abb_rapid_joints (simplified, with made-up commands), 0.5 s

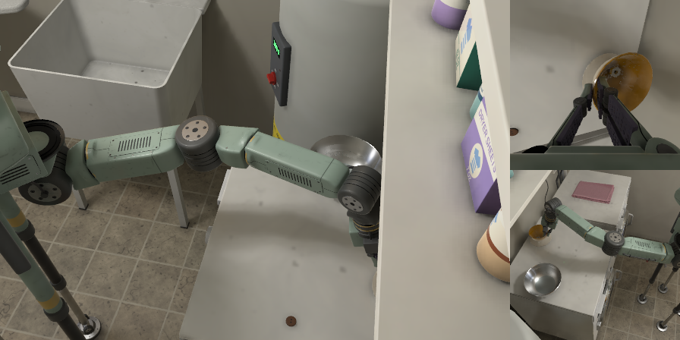R joints 24 103 91 43 89 81 -117, 758 -549 99, 25 -23 -94, 71 -62 34, 7. Torso joints 618. Camera 221 -845 1033, 36 54 -76, 84 -55 1
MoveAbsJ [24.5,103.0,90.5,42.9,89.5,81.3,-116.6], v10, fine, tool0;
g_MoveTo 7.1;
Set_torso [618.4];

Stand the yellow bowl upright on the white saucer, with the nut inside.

MoveAbsJ [28.1,101.3,91.5,38.9,90.3,79.9,-116.1], v60, fine, tool0;
g_MoveTo 0.0;
